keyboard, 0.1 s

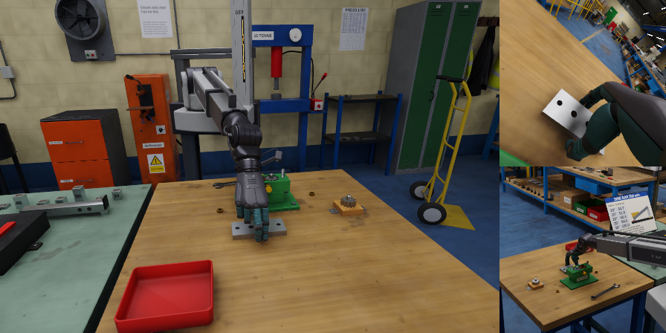R 13 380 577, -1 100 0, 13 1 -99, 71, tips 15 4 122, 24 89 123, 7 89 123, -8 30 73, -17 31 63. Base. Camera 394, -1 36 93, 100 2 0

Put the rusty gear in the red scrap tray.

> r4 x1 ring 0 0 -1 little 0 -1 -1
